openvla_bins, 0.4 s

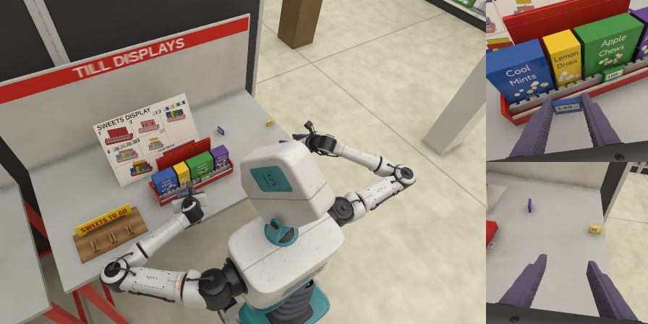R 205 -100 1463, -44 -13 89, 84 -40 36, 64. L -241 127 1367, -26 -19 95, 95 -22 22, 45. Base. Camera 2108, 5 -61 -79

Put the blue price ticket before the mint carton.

128 128 128 128 128 128 127 85 126 120 130 100 92 64 128 128 128
